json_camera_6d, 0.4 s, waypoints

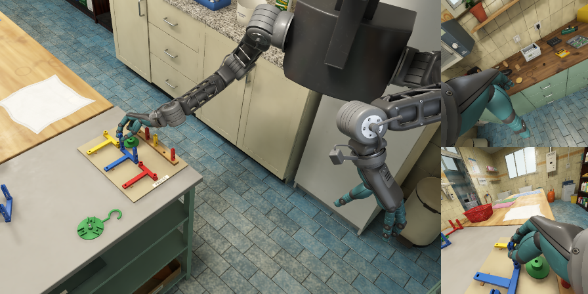R -369 -39 1486, -64 76 13, -68 -63 37, 4, tips 16 37 124, 24 56 125, 6 55 125, -10 43 56. L 301 152 839, -18 69 70, -77 -54 34, 96, tips 15 12 123, 21 -106 124, 4 -106 125, -13 -107 122. Base. Camera 1149, 8 -69 -72
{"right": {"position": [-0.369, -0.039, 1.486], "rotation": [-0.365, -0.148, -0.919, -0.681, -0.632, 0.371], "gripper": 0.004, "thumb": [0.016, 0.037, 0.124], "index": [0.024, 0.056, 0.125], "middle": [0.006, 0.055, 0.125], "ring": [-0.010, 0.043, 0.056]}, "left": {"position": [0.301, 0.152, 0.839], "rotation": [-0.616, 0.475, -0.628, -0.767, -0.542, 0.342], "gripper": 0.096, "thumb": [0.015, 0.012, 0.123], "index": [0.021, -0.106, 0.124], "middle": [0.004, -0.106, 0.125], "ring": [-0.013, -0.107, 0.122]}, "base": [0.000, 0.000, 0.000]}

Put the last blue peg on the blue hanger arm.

{"right": {"position": [-0.366, -0.044, 1.481], "rotation": [-0.351, -0.164, -0.922, -0.679, -0.634, 0.371], "gripper": 0.000, "thumb": [0.017, 0.059, 0.115], "index": [0.021, 0.044, 0.120], "middle": [0.005, 0.045, 0.120], "ring": [-0.010, 0.043, 0.056]}, "left": {"position": [0.302, 0.151, 0.839], "rotation": [-0.616, 0.476, -0.628, -0.768, -0.542, 0.342], "gripper": 0.096, "thumb": [0.015, 0.012, 0.123], "index": [0.021, -0.106, 0.124], "middle": [0.004, -0.106, 0.125], "ring": [-0.013, -0.107, 0.122]}, "base": [0.000, 0.000, 0.000]}
